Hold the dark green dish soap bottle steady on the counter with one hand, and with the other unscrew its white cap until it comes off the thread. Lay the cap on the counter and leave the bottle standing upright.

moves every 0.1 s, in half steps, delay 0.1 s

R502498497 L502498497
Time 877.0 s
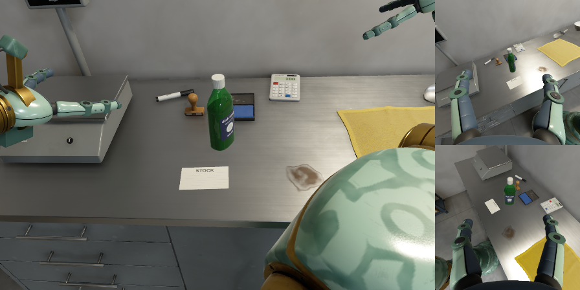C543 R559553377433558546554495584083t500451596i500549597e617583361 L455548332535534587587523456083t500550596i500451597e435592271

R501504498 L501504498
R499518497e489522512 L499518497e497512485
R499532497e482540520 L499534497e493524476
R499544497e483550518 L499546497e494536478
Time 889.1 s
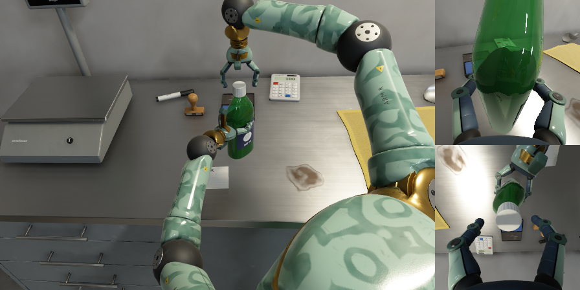C543 R506604416500600500400500504058t500465596i500534597e558566381 L504631416551522583585500447047t500531596i500473596e474631318

R500510496
R502504497
hold
hold
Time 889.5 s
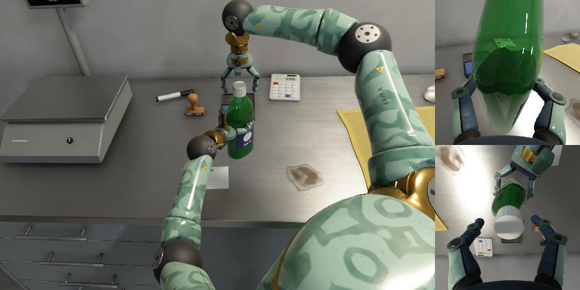C543 R506607416500600500400500504058t500465596i500534597e559567381 L504631416551522583585500447047t500531596i500473596e474631318

hold
hold
hold
R499496493
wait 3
R500498496t500512500i500490500
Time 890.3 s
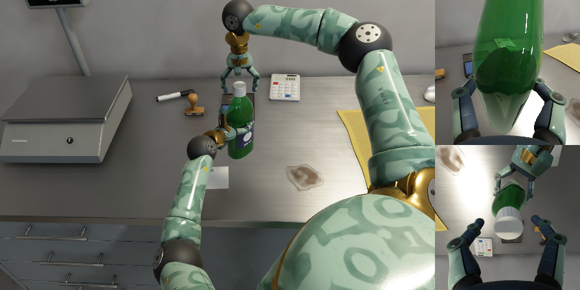C543 R506606416500600500400500504058t500465596i500534597e559567381 L504631416551522583585500447047t500531596i500473596e474631318

R497496496t500513500i500488500
Ri500489500
Ri500488500
Rt500505500i500495500
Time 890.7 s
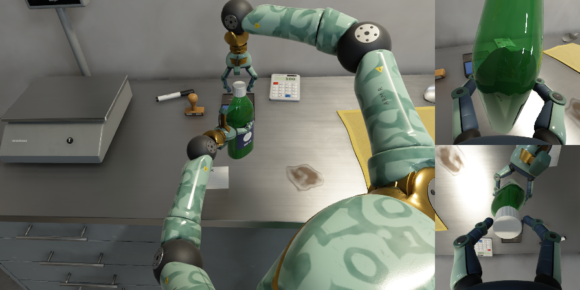C543 R505606416500600500400500504035t500478596i500523597e559567381 L504631416551522583585500447047t500531596i500473596e474631318

Rt500505500i500494500
Rt500503500i500499500
Rt500513496i500478492
Rt500526487i500463476
Rt500533478i500457461
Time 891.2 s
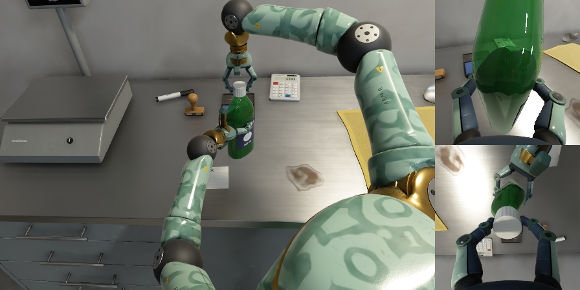C543 R505606416500600500400500504026t500481596i500518597e559567381 L505631416551522583585500447047t500531596i500473596e474631318

R500498496i500459462
Rt500533478i500458462
R498498495502498501500
R498498495502490501500t500532479
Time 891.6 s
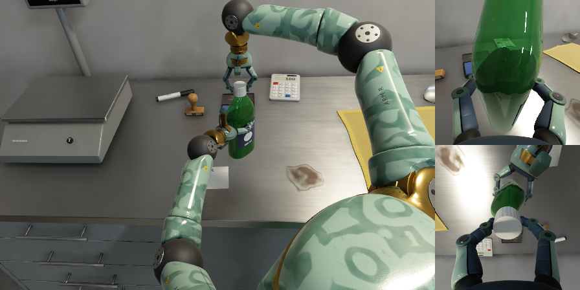C543 R506606416500600500400500504024t500482596i500517596e559567381 L505631416552522583585500447047t500531596i500473596e474631318

R500498496500482500500 L500502496
R499498497500476500500
R499498497500474500500
R498498495500472500500e495510504
